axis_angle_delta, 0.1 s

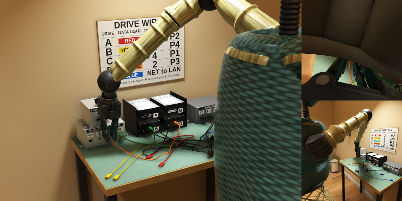R 747 150 56, 16 -1 -99, -9 -100 0, 19. Base. Camera -493 692 619, 82 -49 -30, -52 -85 -3

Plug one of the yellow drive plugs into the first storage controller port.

position: -1.5 0.4 1.3; rotation: 0.00 0.00 1.00 3.0; gripper: 1.9
base: 0.0 0.0 0.0
